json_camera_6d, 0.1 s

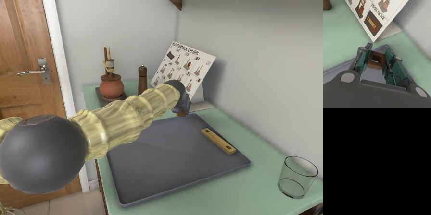R 94 1 943, 23 24 94, 94 18 -28, 36. Base. Camera 521, 3 -89 -46
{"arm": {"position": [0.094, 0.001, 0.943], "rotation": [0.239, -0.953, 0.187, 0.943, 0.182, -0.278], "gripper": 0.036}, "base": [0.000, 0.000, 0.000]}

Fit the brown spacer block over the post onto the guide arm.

{"arm": {"position": [0.067, -0.032, 0.939], "rotation": [0.272, -0.944, 0.185, 0.924, 0.203, -0.323], "gripper": 0.026}, "base": [0.000, 0.000, 0.000]}
